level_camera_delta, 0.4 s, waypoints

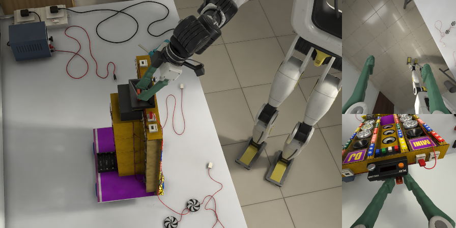R -25 1027 736, -49 86 -11, 15 -4 -99, 24. L 808 792 444, -2 100 -4, -85 0 53, 124. Camera 1580, 5 84 54, 100 -5 0

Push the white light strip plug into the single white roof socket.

R505474497500497502500 L500500500
